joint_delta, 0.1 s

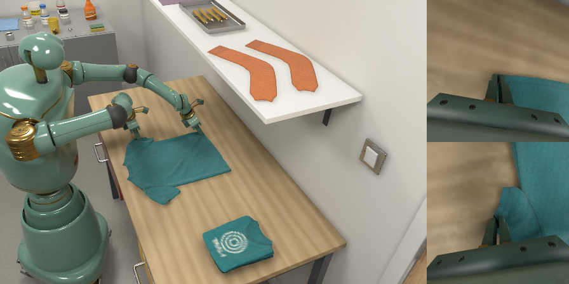R joints 106 -22 -113 80 -122 81 -117, 409 173 16, 26 3 -97, 34 -94 7, 7. L joints 90 26 -92 67 80 -75 91, 706 207 17, 45 9 -89, 34 -94 8, 5. Torso joints 242. Base. Camera 634 -1285 1142, 7 78 -62, 100 -7 3

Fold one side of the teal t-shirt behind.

R497503497502498497502495 L500492501487507497494495 B500500500
